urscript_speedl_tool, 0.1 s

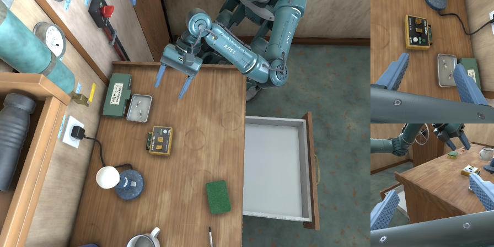R -200 624 721, 52 14 -84, -79 -28 -54, 110. L -119 649 360, -48 69 -54, -87 -32 37, 70. Camera 1676, -10 93 35, 99 11 0

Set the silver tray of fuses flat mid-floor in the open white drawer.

speedl(in_tool([0.000, 0.000, 0.000, 0.00, 0.00, 0.00]), a=5) # right
rq_move(0) # right
speedl(in_tool([-0.062, 0.163, 0.157, 0.70, -0.28, 0.01]), a=5) # left
rq_move(93) # left
